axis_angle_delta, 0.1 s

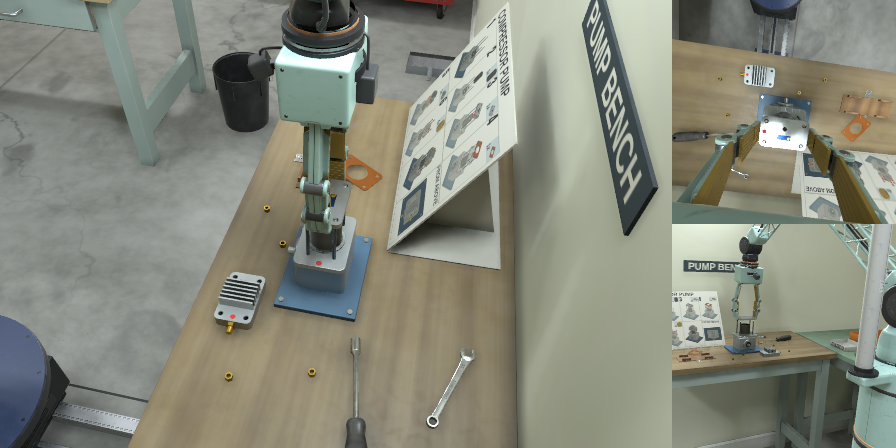R 912 170 184, 2 2 -100, 0 100 2, 89. Base. Camera 1027 -374 725, -12 67 -74, 98 20 2

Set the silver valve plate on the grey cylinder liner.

position: 0.0 0.0 -0.6; rotation: -0.21 -0.98 -0.03 0.1; gripper: 8.0
base: 0.0 0.0 0.0
